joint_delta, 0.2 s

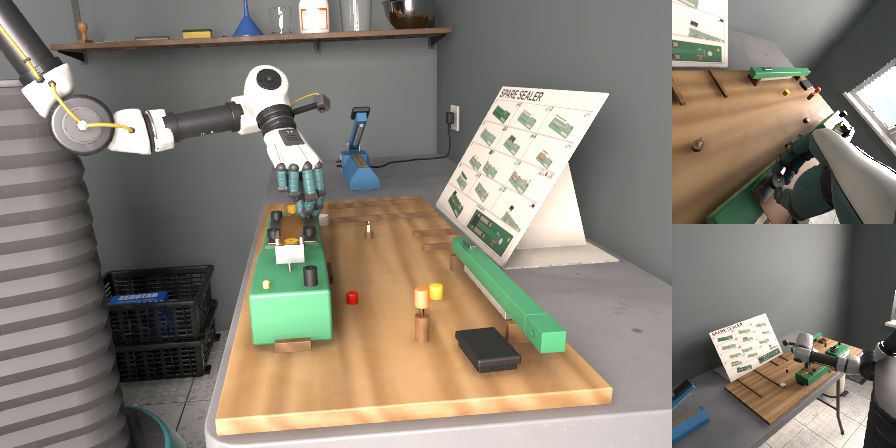R joints 21 3 75 -34 -93 84, 475 -364 91, 0 -1 -100, 4 -100 1, 7, tips 11 35 124, 26 59 126, 6 55 124, -10 43 56, -22 42 51. Torso joints 397. Base. Camera 121 -1201 315, 42 87 -27, 89 -45 -5

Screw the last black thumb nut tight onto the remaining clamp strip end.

R504501499502496498505t500497500i500504500m501504500r500500500l500500500 B500500500
